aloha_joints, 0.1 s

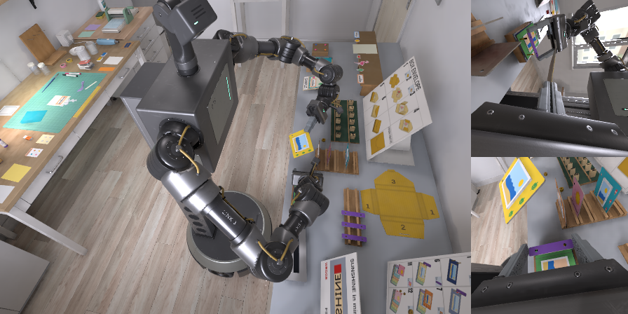R joints 51 27 -78 102 -44 -8 -128, 431 32 85, -2 77 -64, 100 3 -1, 85. L joints 50 50 -65 90 -65 48 -94, 414 198 163, -34 -90 -27, -41 -12 91, 2. Torso joints 808. Base. Camera 397 -610 1018, -24 57 -79, 96 24 -12
[0.869, 0.872, -1.136, 1.562, -1.142, 0.840, -1.646, 0.01, 0.898, 0.466, -1.362, 1.781, -0.762, -0.148, -2.237, 0.77, 0.808, 0.000, 0.000, 0.000]

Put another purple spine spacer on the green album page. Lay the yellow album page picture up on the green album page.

[0.869, 0.871, -1.136, 1.562, -1.142, 0.840, -1.645, 0.00, 0.891, 0.458, -1.364, 1.778, -0.753, -0.165, -2.239, 0.73, 0.808, 0.000, 0.000, 0.000]
